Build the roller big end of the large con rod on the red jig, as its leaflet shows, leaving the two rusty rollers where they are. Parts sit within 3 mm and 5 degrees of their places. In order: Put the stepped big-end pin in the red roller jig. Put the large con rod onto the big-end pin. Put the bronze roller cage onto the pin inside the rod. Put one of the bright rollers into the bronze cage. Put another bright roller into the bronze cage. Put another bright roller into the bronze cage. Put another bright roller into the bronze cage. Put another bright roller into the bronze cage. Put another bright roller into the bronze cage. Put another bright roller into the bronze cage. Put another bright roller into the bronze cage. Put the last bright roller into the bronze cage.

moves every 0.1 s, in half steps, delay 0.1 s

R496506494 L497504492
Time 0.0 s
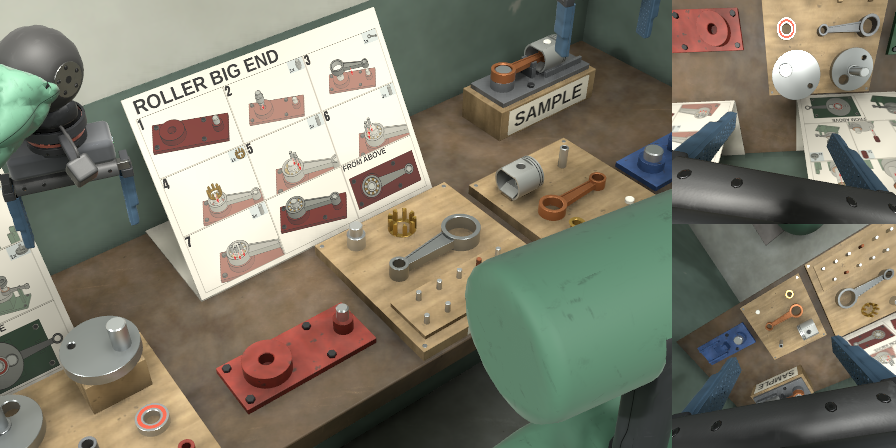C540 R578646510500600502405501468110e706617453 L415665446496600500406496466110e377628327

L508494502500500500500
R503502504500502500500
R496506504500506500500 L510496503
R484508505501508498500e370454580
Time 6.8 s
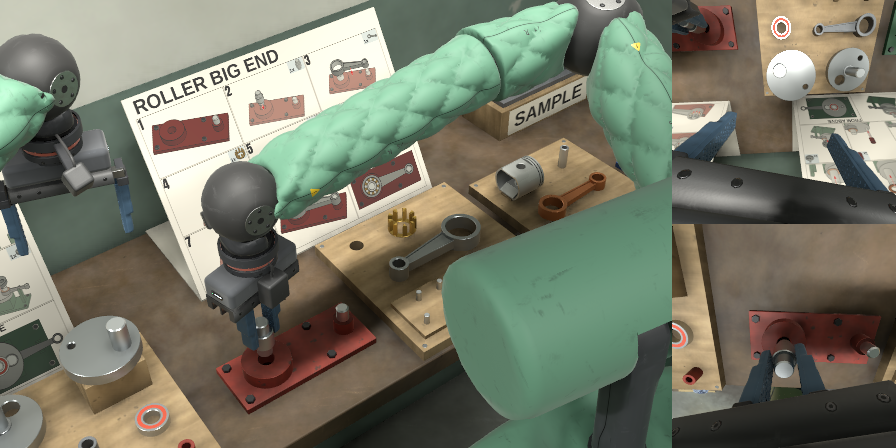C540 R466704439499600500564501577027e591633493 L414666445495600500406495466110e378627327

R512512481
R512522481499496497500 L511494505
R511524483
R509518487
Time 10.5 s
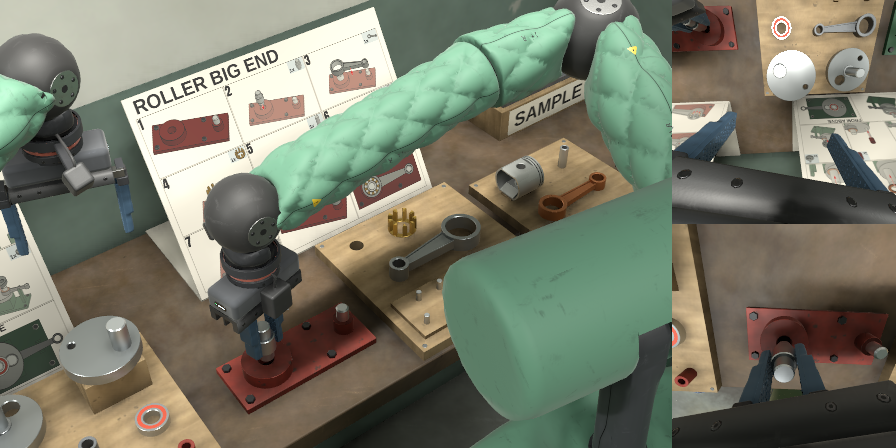C540 R467707438500600500564500577027e590635493 L415666445495600500406495466110e378627327

hold
hold
hold
hold
R509504487
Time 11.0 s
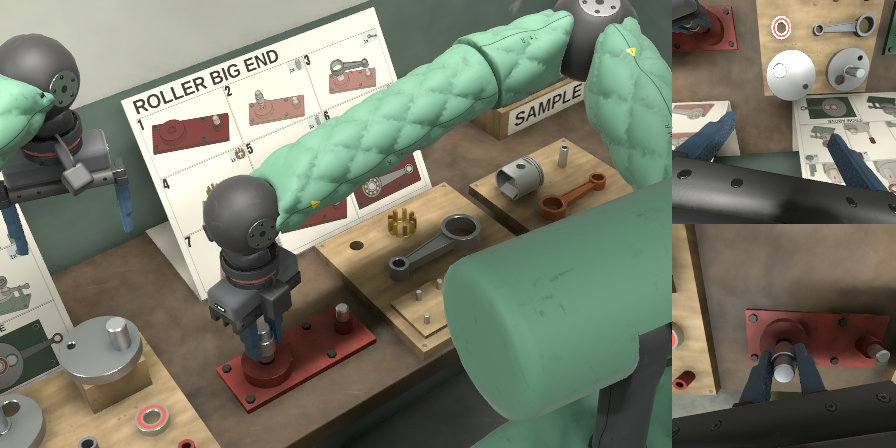C540 R466708438500600500564500577027e589635493 L414666446495600500406495466110e378627327

R508506488
R508508488
R509508487
R510508485
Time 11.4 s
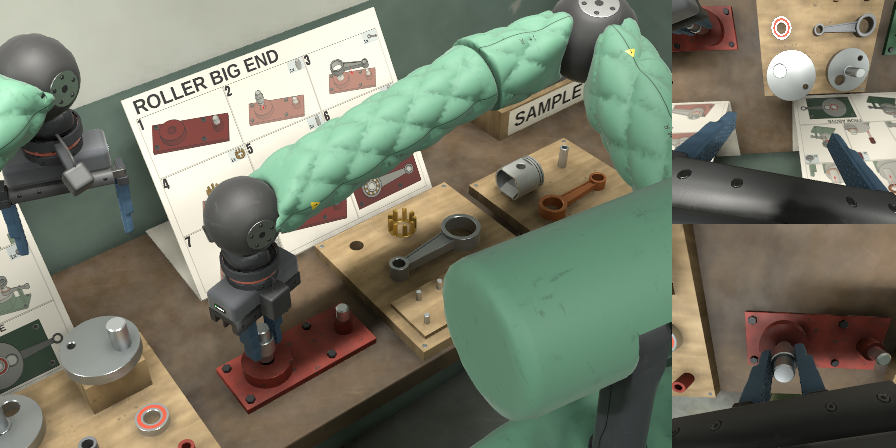C540 R466709439500600500564500577027e589636493 L415666446495600500406495466110e378627327

R510510485
hold
hold
hold
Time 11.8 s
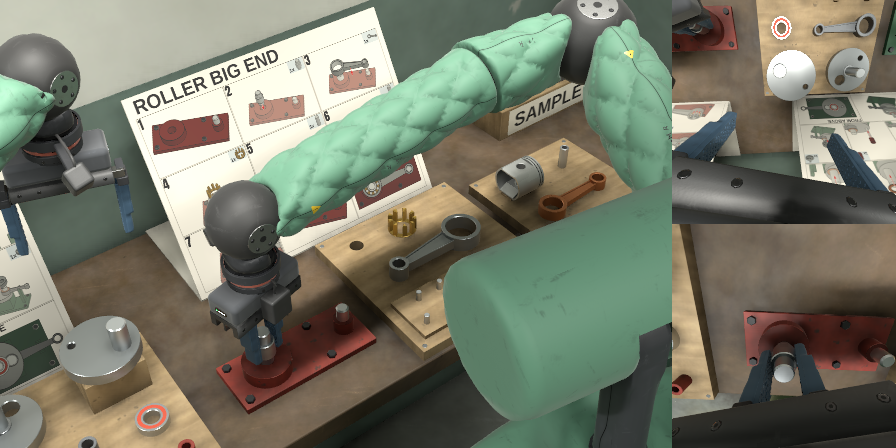C540 R466710439500600500564500577027e589636493 L414666446495600500406495466110e378627327

R509510487
R509516487
R509516487
R507512486501496498513
hold
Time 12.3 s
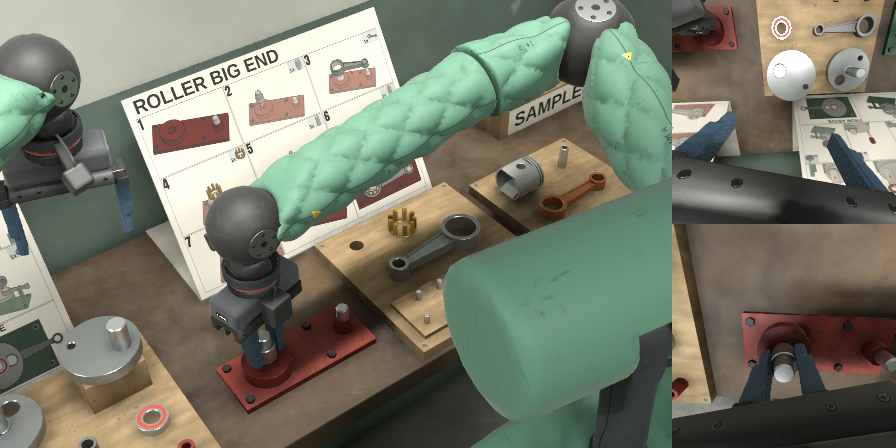C540 R466712439500600500564500577027e589638494 L415666446495600500406495466110e378627327

R508504488500498500500
hold
hold
R509504487 L511494505
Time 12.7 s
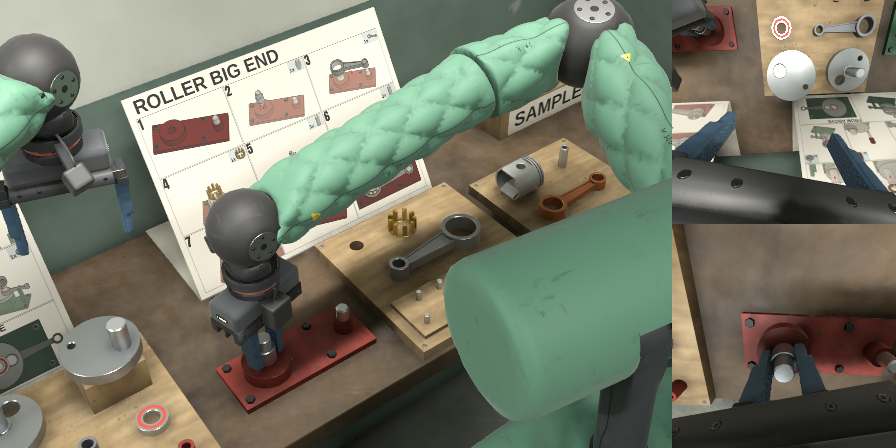C540 R466713438500600500564500577027e588638494 L415666445495600500406495466110e378627327

R509500487
R508486488e420526485
R508470488e421518483
R510456485
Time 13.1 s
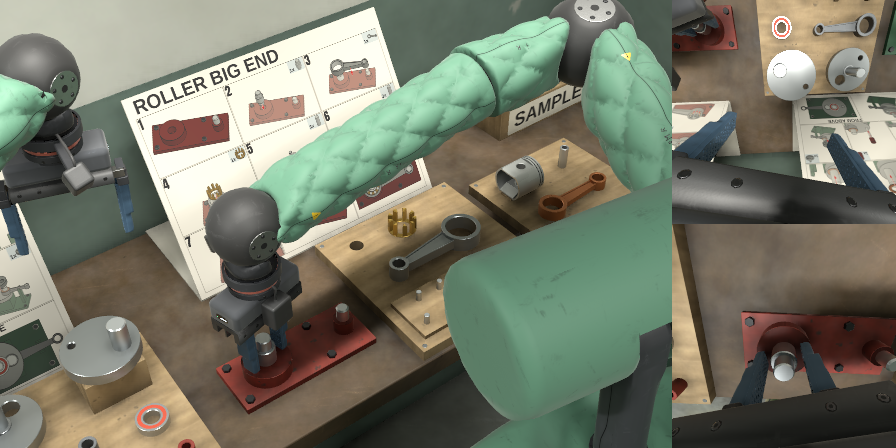C540 R466710439500600500564500577040e589635493 L414666446495600500406495466110e378627327

R513454487
R526458497500506500500
R541468512501520498500
R563486534501534498500
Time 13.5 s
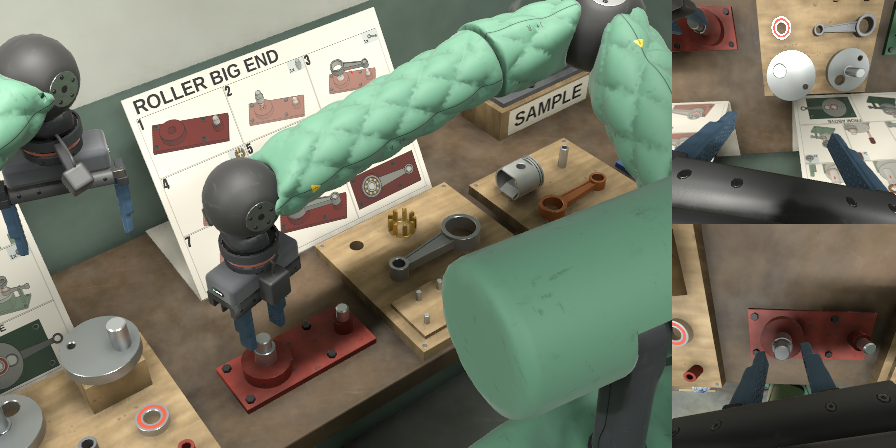C540 R467701440500600500566500575040e592631492 L415666445495600500406495466110e378627327

R582500550501544498500
R589506558500552500500
R589506560500560500500
R587506559499562497500
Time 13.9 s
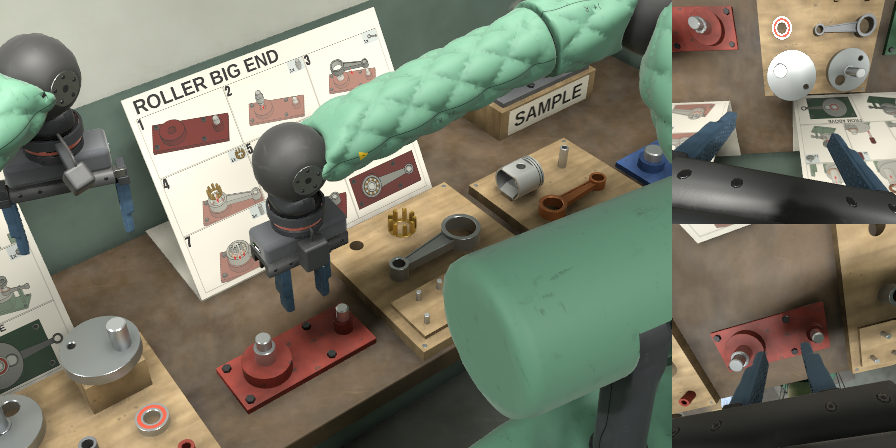C540 R485699454499600500591501542040e618629494 L415665446495600500406495466110e378627327

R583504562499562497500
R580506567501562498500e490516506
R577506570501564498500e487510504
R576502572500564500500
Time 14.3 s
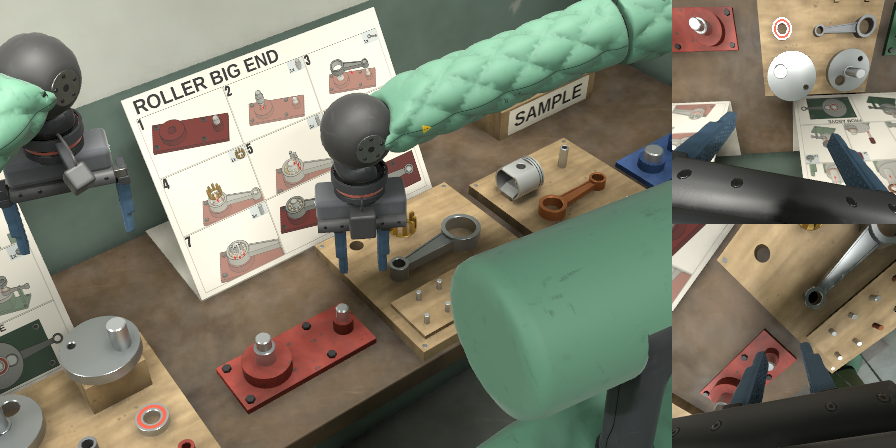C540 R503700469500600500600500494040e640628492 L415665446495600500406496466110e378627327

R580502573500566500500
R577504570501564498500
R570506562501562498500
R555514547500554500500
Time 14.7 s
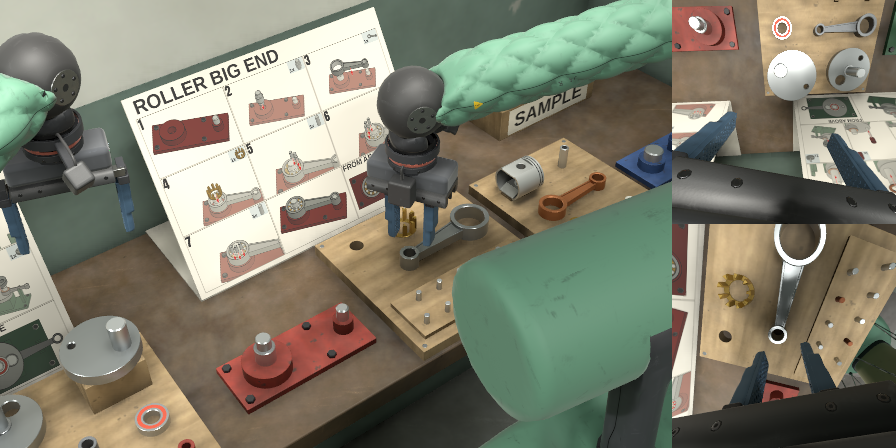C540 R519701483500600500585500447040e659629488 L415665446495600500406496466110e378627327

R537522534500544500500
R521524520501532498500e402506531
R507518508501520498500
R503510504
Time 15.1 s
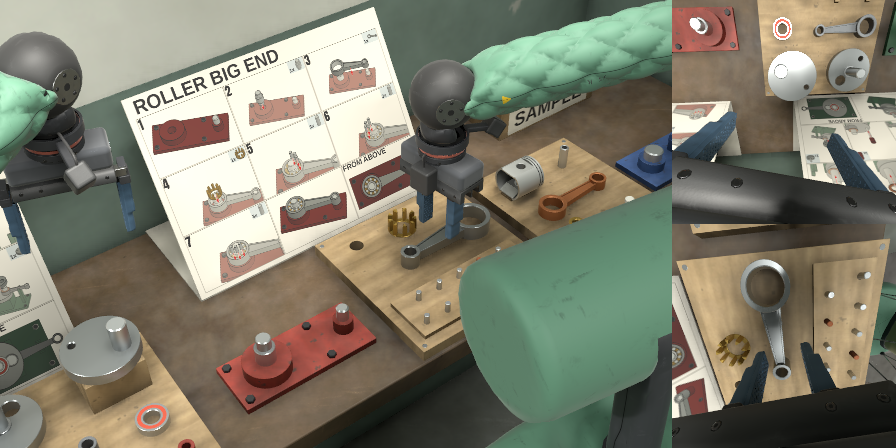C540 R526704489500600500566500425040e663630487 L415665446495600500406496466110e378628327

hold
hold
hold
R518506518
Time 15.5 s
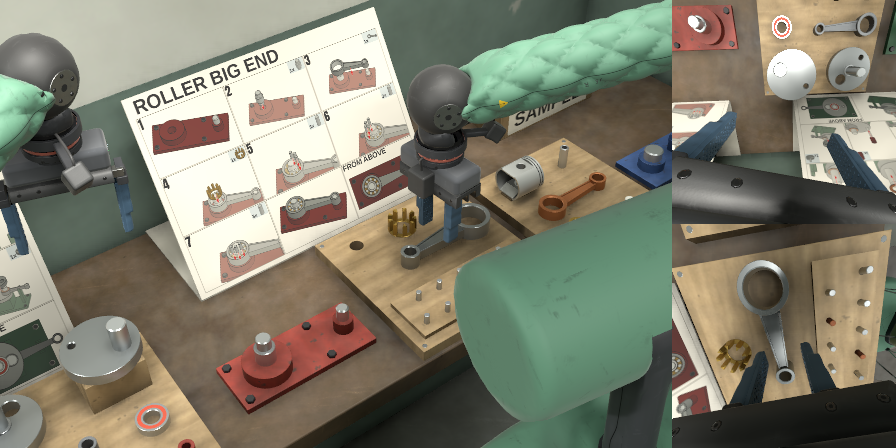C540 R525706489500600500563500423040e664630487 L414666446495600500406496466110e378628327

R529514532
R530518533500502500500
R521520526
R513526515
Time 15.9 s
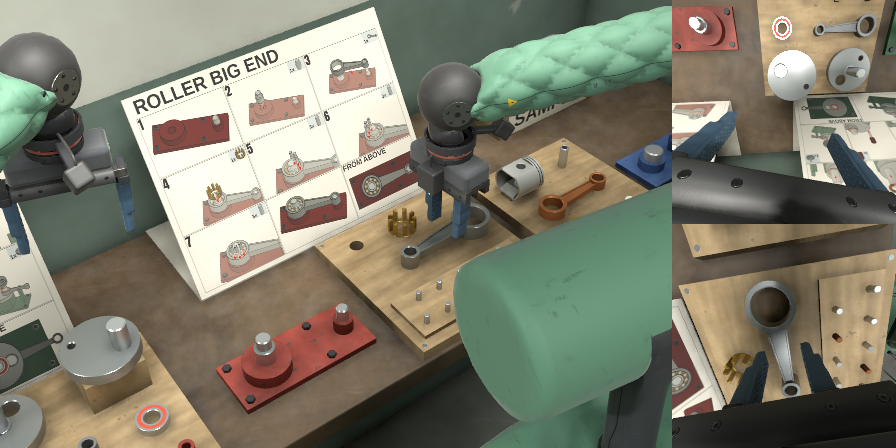C540 R530708495500600500563500422040e668633486 L415665446495600500406495466110e378627327

R505532507
R500528504
R501522503500500500460
hold
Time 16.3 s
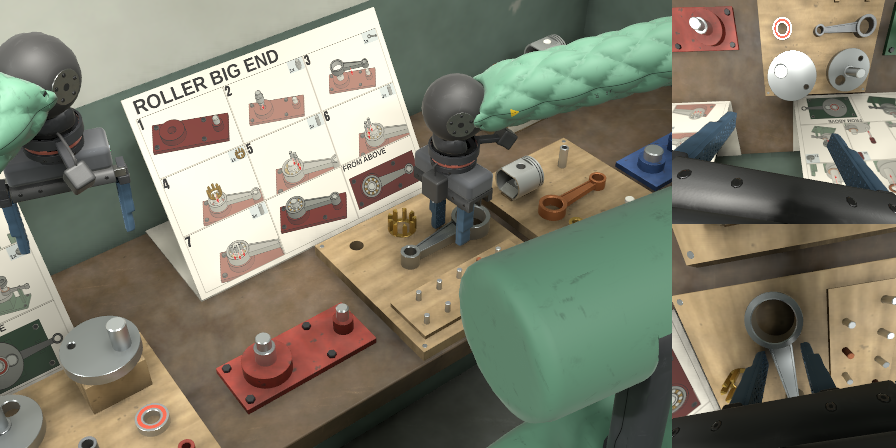C540 R530714496500600500563500422040e667636488 L415665446495600500406496466110e378628327

R508504502
hold
R508498502
R506488501
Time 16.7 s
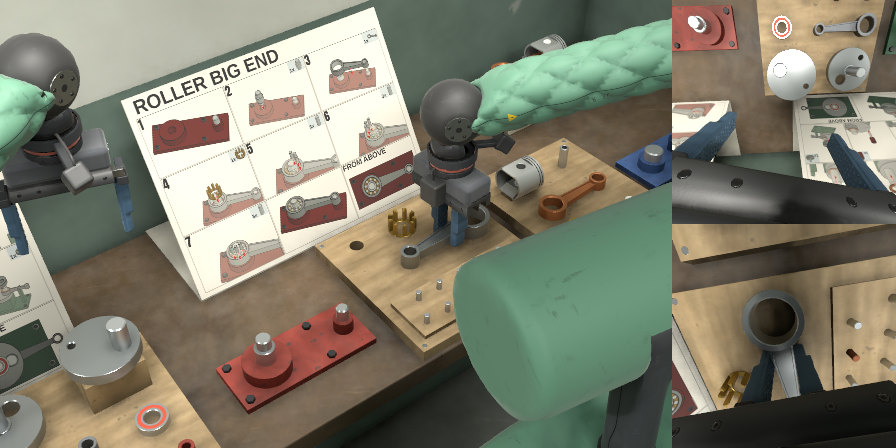C540 R530715496500600500563500422025e668636488 L415666446495600500406496466110e378628327

R504474502502498501500
R500458500500484500500e390484532
R495448493500468500500
R478446478500452500500
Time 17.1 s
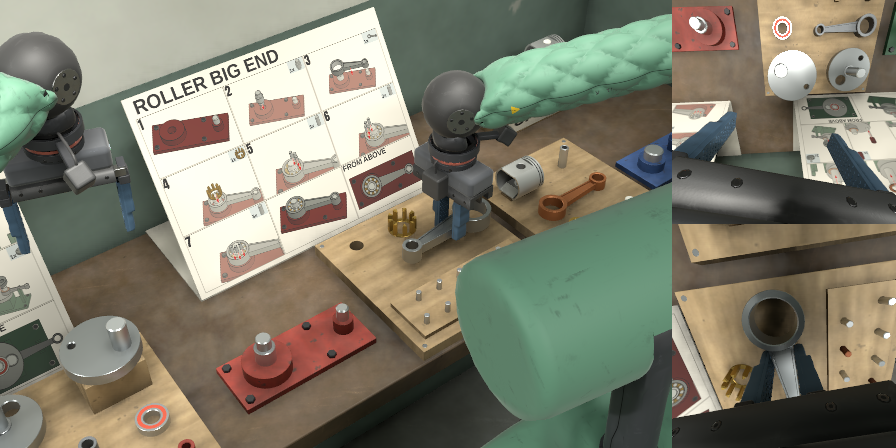C540 R530710495500600500567500426025e668634487 L415665446495600500406495466110e378628327

R462452463500436500500
R450466453500422500500
R446482446500416500500e331506547
R443490445500414500500e327510546
